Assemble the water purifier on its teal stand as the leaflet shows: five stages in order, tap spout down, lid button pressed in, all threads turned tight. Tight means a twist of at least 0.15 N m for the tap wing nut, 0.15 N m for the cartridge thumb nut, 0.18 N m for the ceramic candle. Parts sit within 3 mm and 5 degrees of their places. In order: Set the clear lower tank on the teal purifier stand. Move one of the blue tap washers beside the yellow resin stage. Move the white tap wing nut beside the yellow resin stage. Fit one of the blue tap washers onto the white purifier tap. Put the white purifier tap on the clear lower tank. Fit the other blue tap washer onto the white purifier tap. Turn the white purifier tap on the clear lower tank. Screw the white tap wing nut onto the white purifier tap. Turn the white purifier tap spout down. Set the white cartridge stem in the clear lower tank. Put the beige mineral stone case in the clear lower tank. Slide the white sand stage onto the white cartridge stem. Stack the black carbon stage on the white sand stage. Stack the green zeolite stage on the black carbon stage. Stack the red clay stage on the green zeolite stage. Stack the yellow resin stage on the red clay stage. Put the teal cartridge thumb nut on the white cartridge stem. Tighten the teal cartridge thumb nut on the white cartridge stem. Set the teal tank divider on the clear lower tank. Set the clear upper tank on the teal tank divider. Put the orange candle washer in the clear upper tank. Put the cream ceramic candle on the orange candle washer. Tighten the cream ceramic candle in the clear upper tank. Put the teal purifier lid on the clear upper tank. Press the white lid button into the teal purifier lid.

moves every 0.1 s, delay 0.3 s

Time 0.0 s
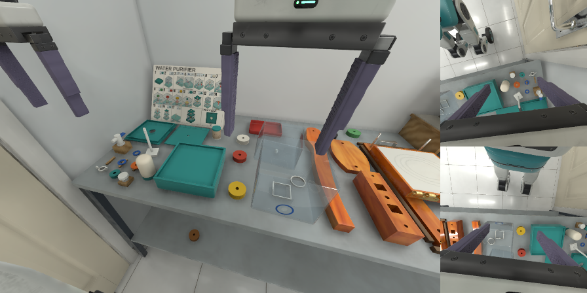C539 R517535301500600500406500534128e573481253 L407536332500600500406500534128e386483262 E520538

hold
R500498500 L500498500
R500493500e500493500 L500493500e500493500
R500486500e500485500 L500486500e500485500
R500480500e500480500 L500480500e500480500
R500475500e499479500 L500475500e501478500
R500475500e499478500 L500475500e501478500
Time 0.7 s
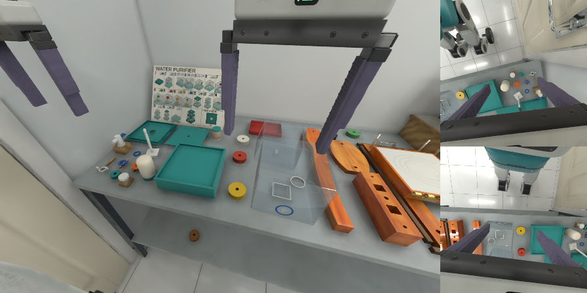C539 R517535301500600500406500534128e573482253 L407536332500600500406500534128e386484262 E520538

R500477500e499478500 L500477500e501478500
R500479500e500479500 L500479500e500479500
R500480500e500479500 L500480500e500480500
R500480500e500480500 L500480500e500480500
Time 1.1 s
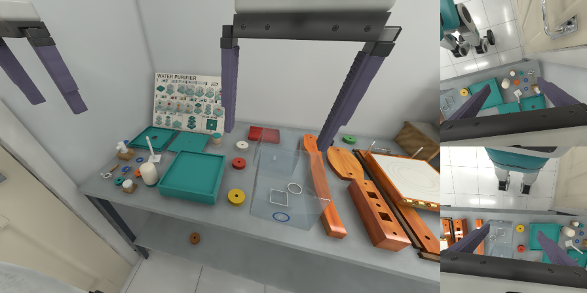C539 R517533302500600500406500534128e573482253 L407534332500600500406500534128e386484262 E520538

R500480500e500480500 L500480500e500480500
R500481500e500480500 L500480500e500480500
R500481500e500480500 L500480500e500480500
R500481500e500480500 L500481500e500480500
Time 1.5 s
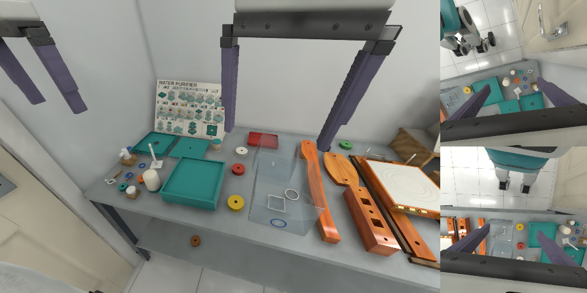C539 R517533302500600500406500534128e573482253 L408534332500600500406500534128e386484262 E520538

R500483500e501481500 L500484500e499481500
R500488500e502483501 L500489500e498484500
L500495500
hold
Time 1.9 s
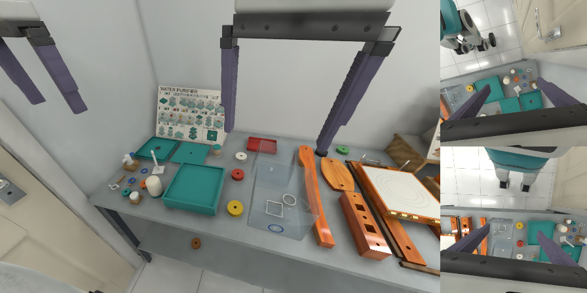C539 R517533302500600500406500534128e573481253 L408534332500600500406500534128e386482262 E520538

hold
hold
hold
hold
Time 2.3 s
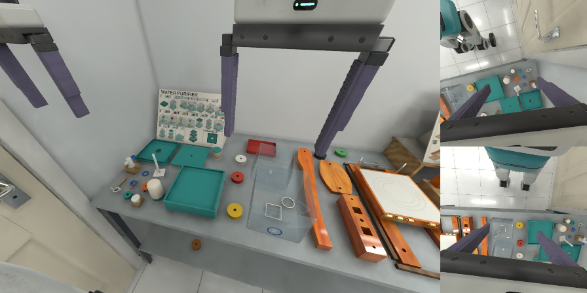C539 R517535302500600500406500534128e573481253 L408536332500600500406500534128e386483261 E520538

R498500500500500501500
R494501499499501503500
R488502498498502507500
R482503497497503511500e507504502
R476503495496504515500e510505501
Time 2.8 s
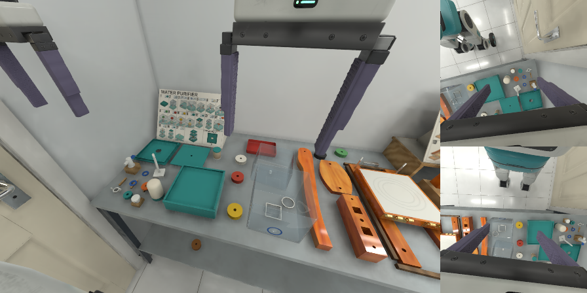C539 R517535302500600500406500534128e573481253 L408536332500600500406500534128e386483262 E520538

R469501493495505518500e512508503
R464497493493507521500e513511504
R460491493491509525500e515512504
R458484493489512528500e518514504
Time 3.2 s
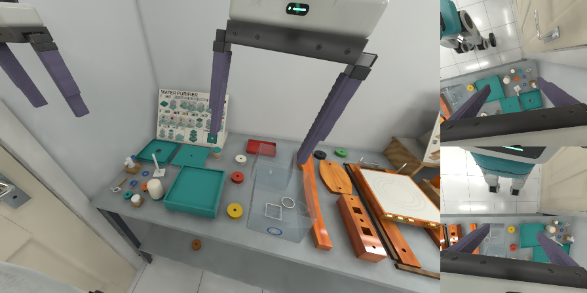C539 R511536300487599497408489537128e576483254 L408536332500600500406500534128e386483261 E520538

R458476494486515530500e520517504
R460467498482517532500e520519504
R464458504479519533500e521520503
R472450512476521534500e522522502
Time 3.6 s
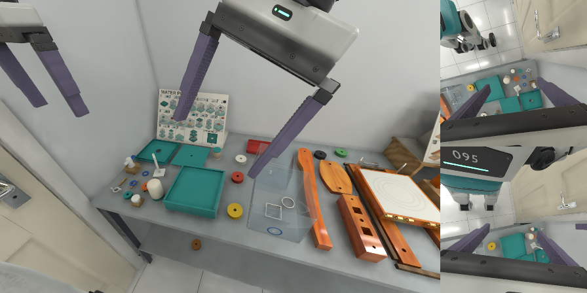C539 R492533297449585489424462553128e582488256 L408536332500600500406500534128e386483261 E520538

R483445521472523535500e523524501
R496444532468524535500e524527500
R510448543464525534500e524527498
R524457553460526533500e523527496
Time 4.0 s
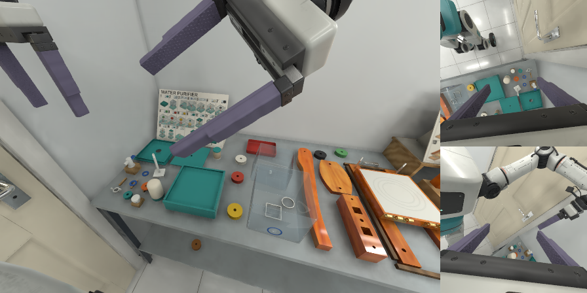C539 R478518297416553487459455579128e591497257 L408536332500600500406500534128e386483261 E520538

R538470560457527533500e523527493
R550487565455526532500
R559507566454525530500
R564527562453525528500
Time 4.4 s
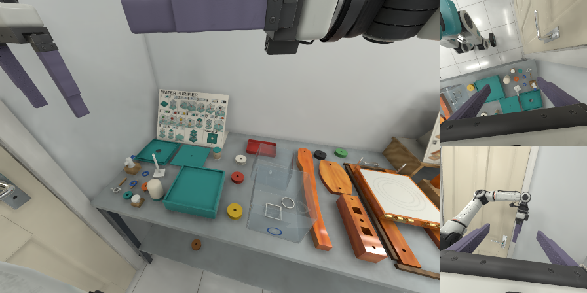C539 R478496313400504509508494599128e601507256 L408536332500600500406500534128e386483261 E520538

R565547553451524527500
R564564540451523525500e517525486
R560578526452522522500e516525485
R554588510452520520500e514521484
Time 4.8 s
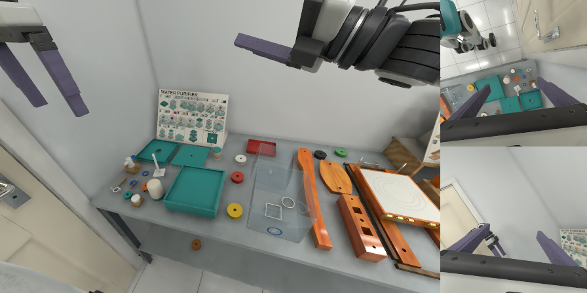C539 R504495344421483558529574561128e610519252 L408536332500600500406500534128e386483261 E520538

R547591494453519518500e513518483
R541590479455518516500e512515482
R535584466457517513500e511513482
R530576457459516511500e508510485
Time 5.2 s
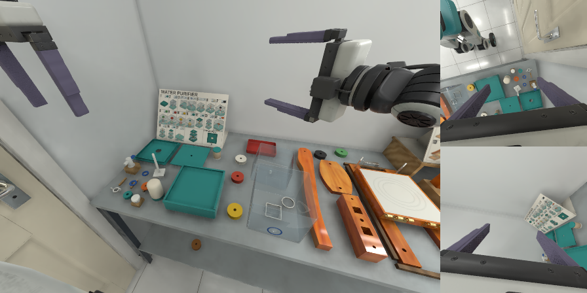C539 R530528356446514583504599486128e617529245 L408536332500600500406500534128e386483261 E520538

R526565451461515509500e508507484 Le500497500
R525554448464514508500
R524542449468514506500
R522531452472514504500
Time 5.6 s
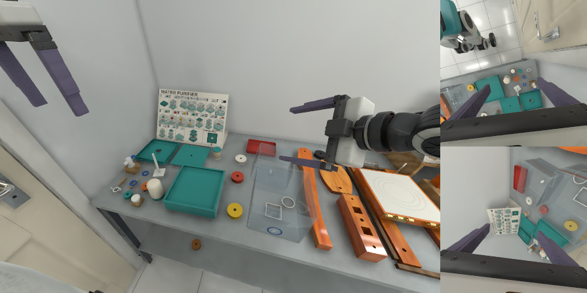C539 R546565342459557572473568431128e622536237 L408536332500600500406500534128e386483262 E520538

R520522457476513503500
R518514463480511503500
R515508470484509502500e503493489
R511504478488507501500e502493493
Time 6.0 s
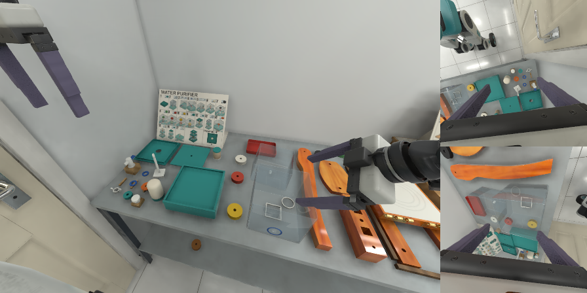C539 R556585320465582545451525417128e625537230 L408536332500600500406500534128e386483261 E520538

R507503486492505501500e501495495
R503502494e500499499
R501500499
hold
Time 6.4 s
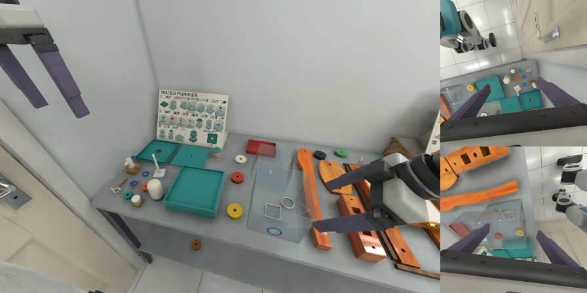C539 R563590307467589530439504421128e627536224 L408537332500600500406500534128e386483261 E520538

hold
hold
B500500497
B500500486
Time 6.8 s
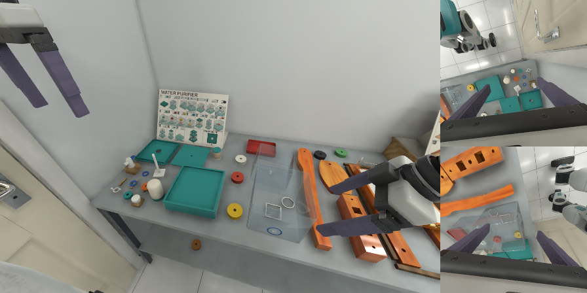C539 R564590304467590527437500422128e627535224 L408536332500600500406500534128e386483261 E520538

B500500471
R501500499 L501500501 B500500456
R502500499 B500500444
B500500436
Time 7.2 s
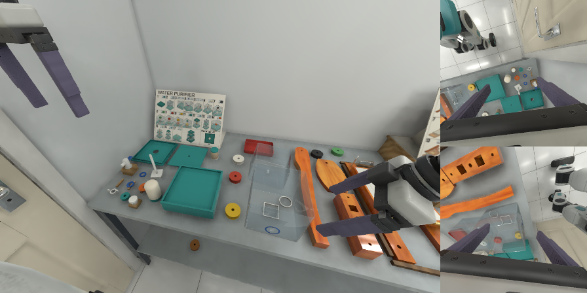C539 R564590304467591527437500422128e627535224 L408536332500600500406500534128e386483261 E520538

L501500500 B500500432
B500500432
B500500437
B500500446
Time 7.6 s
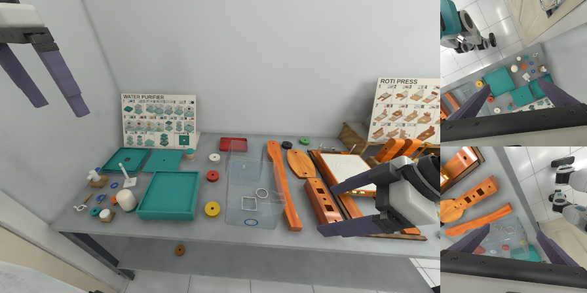C539 R564590304467591527437500422128e627535223 L408536332500600500406500534128e386483262 E520538

B500500458
L499500500 B500500472
R499500500 B501500487
R498500501 L498500499 B508500498
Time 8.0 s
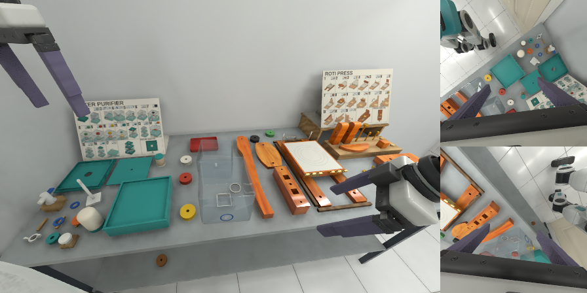C539 R564590304467590527437500422128e627535223 L408536332500600500406500534128e386483262 E520538

R499500501 B523500501
B536500501
B542500500
B537500500
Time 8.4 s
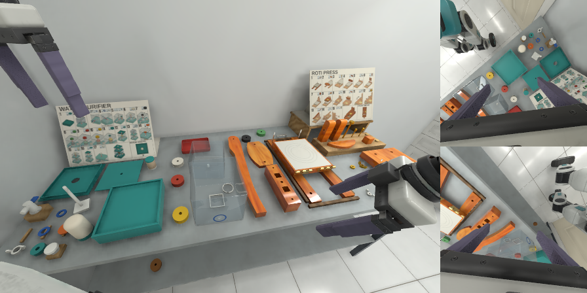C539 R564590305467590527437501422128e627535223 L407536332500600501406500534128e386483261 E520538

B523500499
B507500503
B499500516
B498500534
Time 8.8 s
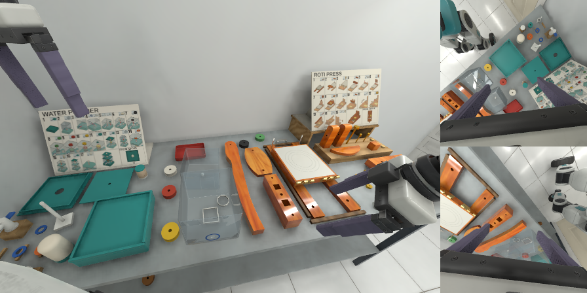C539 R564590304467591526437500422128e626535222 L407537332500600500406500534128e385483259 E520538

R498500501 L498500500 B499500549
B500500558
B500500559
R500500500 L500500499 B500500552
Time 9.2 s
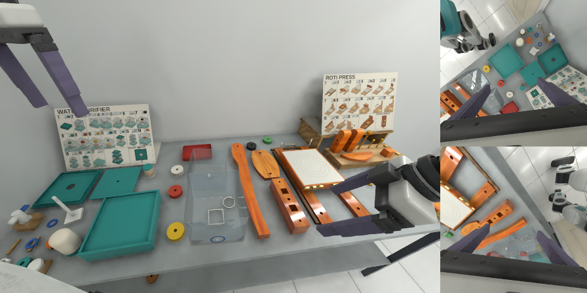C539 R564590305467590527437500422128e627535221 L407536332500600500406500534128e387483264 E520538

B500500538
R501500500 B501500520
L502500501
R502500499
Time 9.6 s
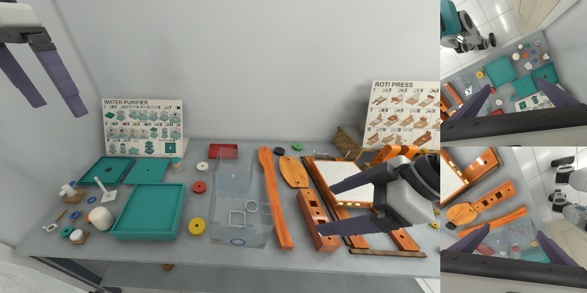C539 R564590305467591527437500422128e627535222 L407536332501600501406500534128e386483263 E520538

hold
hold
hold
hold
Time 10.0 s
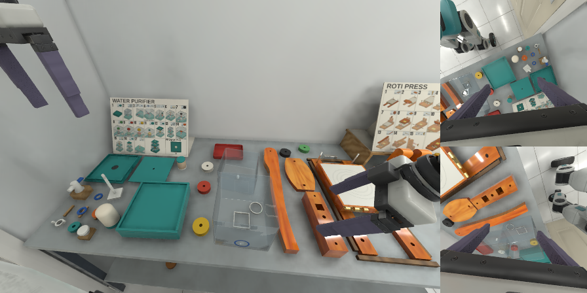C539 R564590304467591527437500422128e627535224 L407536332500600500406500534128e385483261 E520538

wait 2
L498503500500500499500
L494507500500500498500
L491513499500500496500
L490518499500500495500
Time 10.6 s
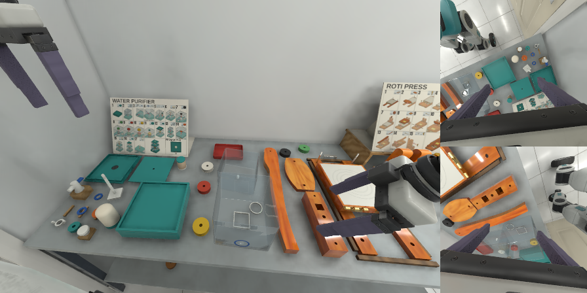C539 R564590304467591527437500422128e627535224 L407536332500600500406500534128e386483261 E520538

L490524499500501494500
L492529499500502492500
L496535500500503491500
L502540501500504491500e477540502
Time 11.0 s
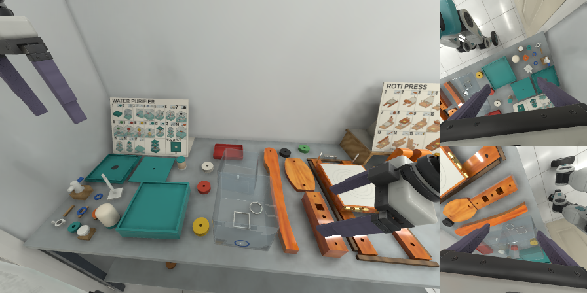C539 R564590304467590527437500422128e627535224 L404542332506600500406505534128e381488260 E520538

L510543502500507490500e479544505
L520545503501509489500e483547509
L530546505501511489500e487550513
L541544506502514490500e493550520
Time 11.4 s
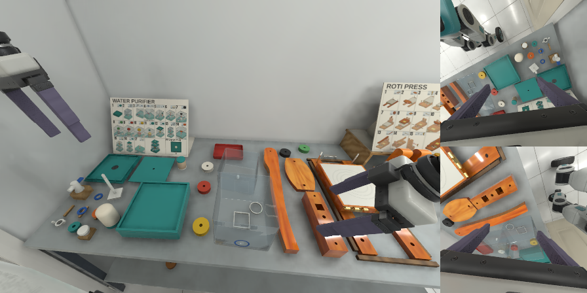C539 R564590304467590527437500422128e627535224 L402557332519598500409517538128e371502260 E520538

L551541506503516491500e499548525
L561535506504518491500e506545530
L569528504506520491500e511542534
L574521500507522492500e518535537
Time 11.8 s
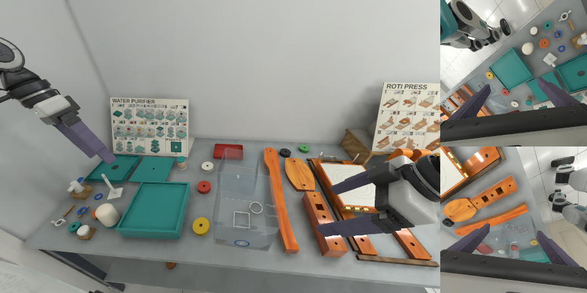C539 R564590304467590527437500422128e627535224 L415576334535594497421531553128e366524266 E520538

L575513497508523493500e523525538
L573507496510522495500e527518538
L569505493511521497500e530515536
L563501491511521498500e531508534
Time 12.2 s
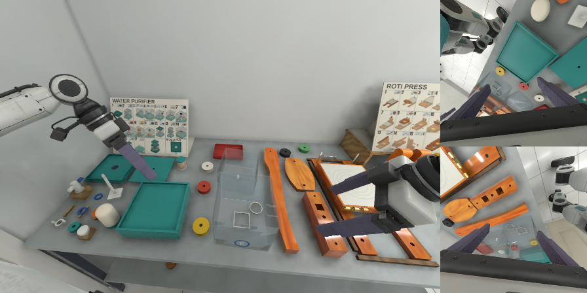C539 R564590304467591527437500422128e627535224 L445590335545589492445534577128e371542281 E520538

L557499490511520499500e529500530
L550497489512518499500e529497526
L542497488511516500500e525495521
L534497489509513500500e524493518
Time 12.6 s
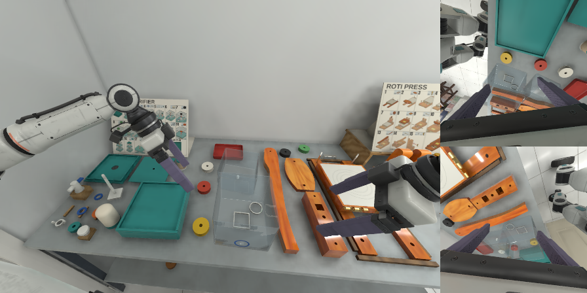C539 R564590304467591527437500422128e627535224 L475592333546589490476523594128e384549298 E520538

L527497490508511500500e518494513
L520498492506508500500e516495510
L513499495504505500500e509495506
L506499498502503500500e505498503
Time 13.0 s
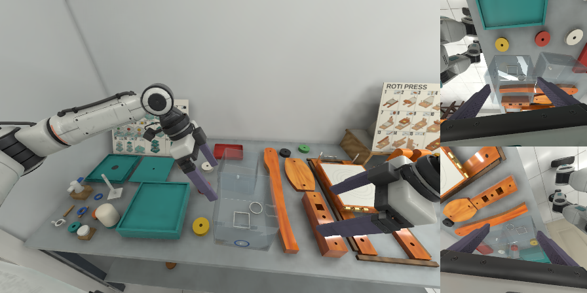C539 R564590304467591527437500422128e627535224 L494591328543590494501507600128e396546308 E520538

hold
L500500500
hold
hold
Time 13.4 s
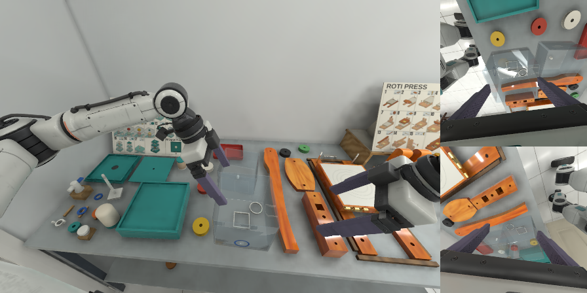C539 R564590304467591527437500422128e627535224 L501590326542591496510500600128e401545311 E520538

L504500492500500506486
L509501483501500513461
L514501475502501520500
L516501470503501524460
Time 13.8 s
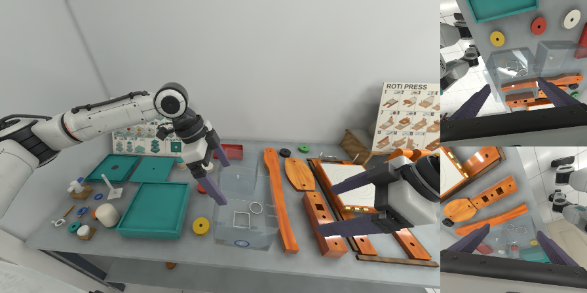C539 R564590304467591527437500422128e627535224 L501590325541591496510500600128e401545311 E520538

L516500468503501526460
L516499468503501526460e580470506
L515499470503501524476e572464497
L513500475503500520492e561466490
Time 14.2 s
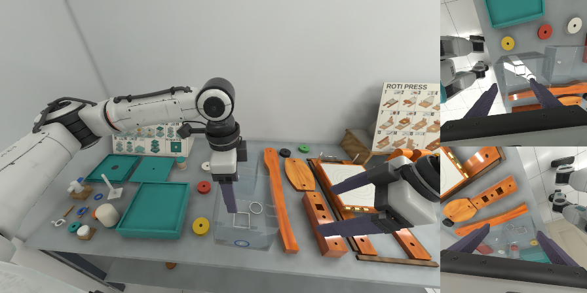C539 R564590304467591527437500422128e627535224 L507590314511599499511500599078e422539320 E520538

L508506484502500513500e539477490
L504511492501500506500e520487493
L501508497e506493497
hold
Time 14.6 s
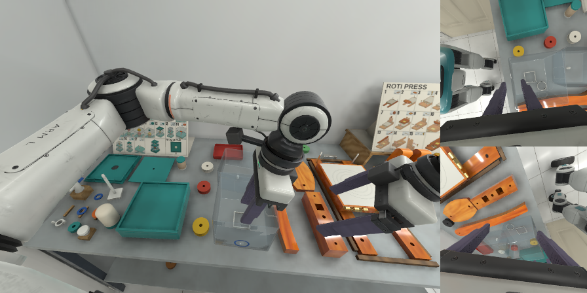C539 R564590304467591527437500422128e627535224 L513591302477597503511500599040e453526320 E520538

L500501500
hold
hold
hold
